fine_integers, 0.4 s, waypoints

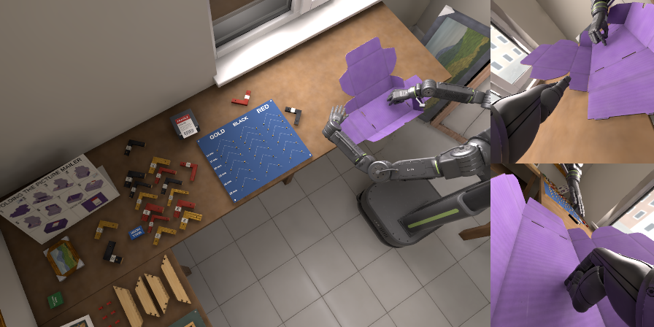R 505 -2 772, 12 19 -97, 54 81 22, 0, tips 18 37 68, 15 39 104, 5 37 63, -8 34 56, -19 33 50. L 550 335 813, 10 -15 -98, -55 82 -18, 24, tips 47 -88 62, 22 -120 82, 4 -129 86, -15 -121 83, -33 -102 73. Base. Camera 121 1124 2444, 28 -16 -95, -51 -86 -1
50479,-161,77237,8775,29304,3305,0,1784,3690,6767,1459,3930,10421,524,3657,6268,-799,3398,5586,-1860,3291,5008,55024,33521,81325,-8957,29465,-2609,2441,4712,-8764,6172,2243,-12036,8199,359,-12894,8590,-1455,-12088,8261,-3315,-10210,7267,0,0,0

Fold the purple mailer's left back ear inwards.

50359,-195,76202,8786,29390,3132,0,1835,3744,6783,1360,4424,10520,517,3643,6321,-800,3410,5620,-1857,3297,5009,59830,29610,77391,-8948,29470,-2584,2596,4751,-8678,6294,2263,-12179,7944,366,-12909,8575,-1450,-12120,8216,-3320,-10325,7135,-10,-3,0
